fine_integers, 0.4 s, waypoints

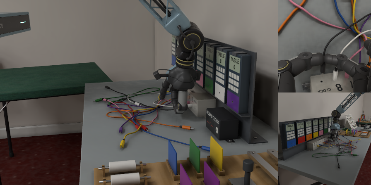R 783 -55 32, -13 25 -96, -18 95 27, 0, tips 0 -13 158, 30 93 177, 0 8 161, -30 93 177. Base. Camera 705 -1193 411, -5 96 -27, 100 4 -3
78338,-5464,3179,2975,-29894,-4042,0,0,-1296,15837,3034,9277,17686,0,752,16077,-3034,9305,17713,0,0,0

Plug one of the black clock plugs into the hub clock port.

79643,-5288,3164,2982,-29896,-4041,0,0,-241,15178,3034,9329,17634,0,-844,15072,-3034,9289,17743,4,0,-1
